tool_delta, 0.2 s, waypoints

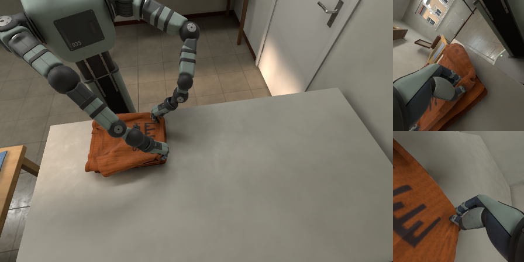R -176 870 432, -14 99 -2, 98 14 16, 0, tips 16 36 103, 18 49 106, 8 46 105, -11 40 102. L -206 872 638, -16 99 -3, 97 16 17, 1, tips 12 -35 102, 18 -49 105, 3 -48 104, -11 -44 102. Base. Camera 1701, -1 84 54, 100 2 0

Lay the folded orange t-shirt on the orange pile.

R499502500500499500500t501525485i497480490m497490495r500501500 L500503499500500500499t504477487i499517492m500507496r500500500 B500500500
